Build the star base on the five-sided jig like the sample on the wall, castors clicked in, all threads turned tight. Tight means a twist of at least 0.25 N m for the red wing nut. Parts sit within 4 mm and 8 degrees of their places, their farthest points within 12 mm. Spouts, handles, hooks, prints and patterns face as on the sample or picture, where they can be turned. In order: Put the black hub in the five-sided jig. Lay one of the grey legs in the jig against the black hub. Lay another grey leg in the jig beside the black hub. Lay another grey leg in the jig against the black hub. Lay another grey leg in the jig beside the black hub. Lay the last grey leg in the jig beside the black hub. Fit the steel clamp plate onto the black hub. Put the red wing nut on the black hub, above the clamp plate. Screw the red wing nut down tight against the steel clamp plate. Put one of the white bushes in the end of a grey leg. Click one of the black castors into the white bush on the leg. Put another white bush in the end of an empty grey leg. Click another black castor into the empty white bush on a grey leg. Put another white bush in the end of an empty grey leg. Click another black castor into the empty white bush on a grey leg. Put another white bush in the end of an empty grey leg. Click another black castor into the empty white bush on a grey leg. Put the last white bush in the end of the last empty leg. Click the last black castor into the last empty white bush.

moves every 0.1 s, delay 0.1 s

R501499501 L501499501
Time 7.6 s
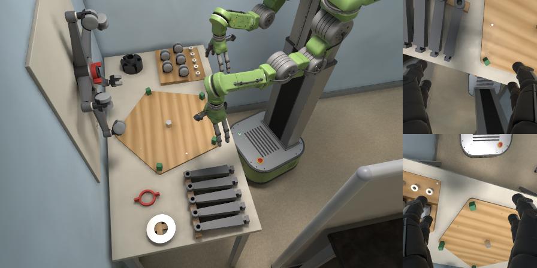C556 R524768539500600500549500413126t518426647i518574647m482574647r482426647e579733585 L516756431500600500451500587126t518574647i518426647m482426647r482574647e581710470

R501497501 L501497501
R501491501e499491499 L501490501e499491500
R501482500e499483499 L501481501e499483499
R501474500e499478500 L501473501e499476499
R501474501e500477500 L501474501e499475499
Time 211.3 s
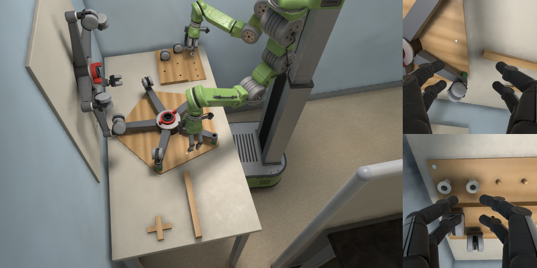C556 R487804612477597495520500402033t518475646i518523646m482524646r482477646e569751580 L492772426486599494541501409078t518547646i518453647m482453646r482547647e557743470

hold
hold
L500499501500500500500
L501499500
hold
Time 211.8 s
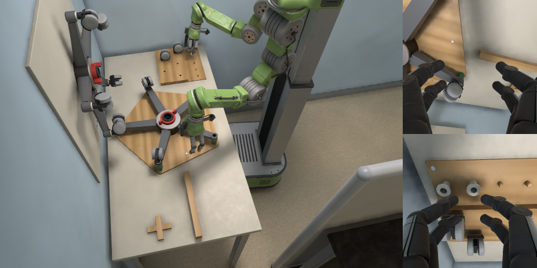C556 R487805612477597495520500402034t518475647i518525646m482525647r482475646e570752580 L492771425487599494542500409078t518547646i518453647m482453646r482547647e557743470

R501501500
R501506497
R501513495499501500500
R501517495
R501519497
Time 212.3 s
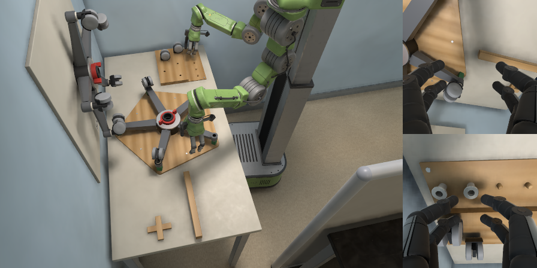C556 R487809610477597495520499402034t518475647i518525646m482525647r482475646e570752580 L493771424487599494542500409078t518547646i518453647m482453646r482547647e557743469

R501516499
R502512500
R501506500
R501502500
hold
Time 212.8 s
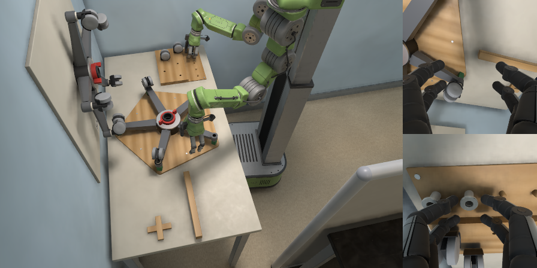C556 R487815610477597495519499402034t518475647i518525646m482525647r482475646e571752579 L493771424487599494542500409078t518547646i518453647m482453646r482547647e557743469

hold
R501500501501500500500t500506500i500495500m500494500r500505500 L507499491500499500500
R501500501501499500500t500511500i500489500m500489500r500511500 L514499480501499499500
Rt500512500i500488500m500488500r500512500 L523498467501498498500
R501498500t500502499i500498499m500498499r500502499 L528497459501497498500
Rt500505498i500493497m500492497r500507497e500501500 L531497454501497498500e501488483
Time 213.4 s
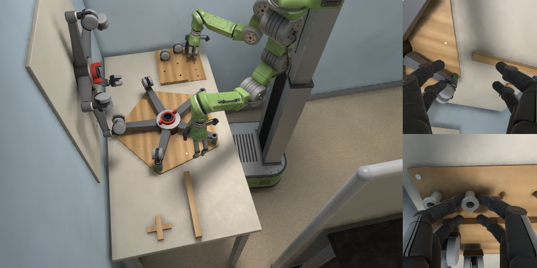C556 R487816610477597495520500402016t518485647i518516647m482516647r482484647e571753579 L497771417488599494543500410078t518547646i518453647m482453646r482547647e557742467

R501499500t500508497i500488496m500489496r500511496 L532497453501497498500
L532497454501497497500
L532497454500496497500
Rt500508497i500489496m500496499r500504499 L531497454500496497500
R501498500 L531497454501497497500
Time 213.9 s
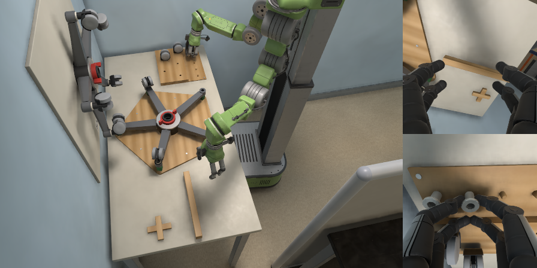C556 R487815610477597495520500402011t518487646i518514646m482507644r482493643e571753579 L515770391493600497549501413078t518547646i518453647m482453646r482547647e557735453

R501490500i500488495m500496498 L532497454501497497500
R501478500t500509497r500504498 L532496454500497498500
R501464501m500495498 L532496454500497498500
R499456498r500505498 L531496455501497498500
R490462482 L527497460501497498500
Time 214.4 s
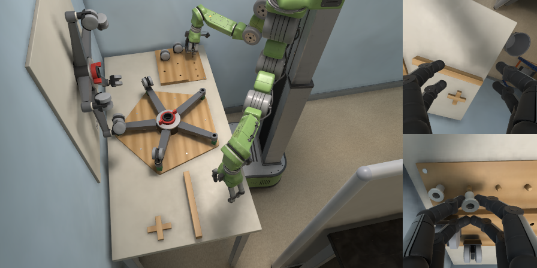C556 R487807610476597495520500402011t518487646i518514646m482506643r482494643e571752579 L529769369497600499553501415078t518547646i518453647m482453646r482547647e558729439

R480474464 L523497467500497498500
R476486452 L516498477
R475493449499500500500 L511498485499499499500
R477497448 L505498493
R479498448498500501500
